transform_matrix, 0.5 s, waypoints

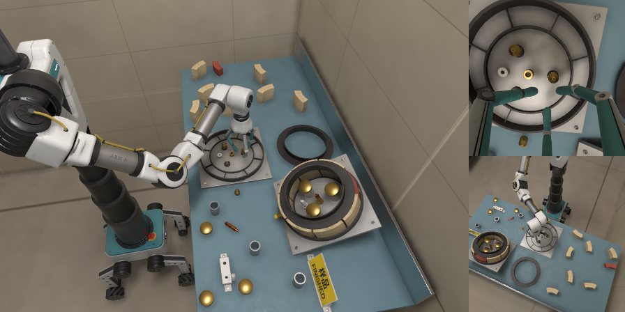R 590 33 70, 0 0 -100, 90 -44 0, 38, tips 0 -25 199, 22 13 199, -22 13 199. Base. Camera 448 -791 1086, 8 62 -78, 98 -18 -4
matrix: 0.436 0.900 0.002 0.590 0.900 -0.436 -0.001 0.033 0.000 0.002 -1.000 0.070; gripper: 0.038; thumb: 0.000 -0.025 0.199; index: 0.022 0.013 0.199; middle: -0.022 0.013 0.199
base: 0.000 0.000 0.000

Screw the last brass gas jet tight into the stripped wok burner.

matrix: -0.351 0.936 -0.005 0.568 0.936 0.351 -0.003 -0.036 -0.002 -0.006 -1.000 0.071; thumb: 0.000 -0.024 0.199; index: 0.023 0.013 0.199
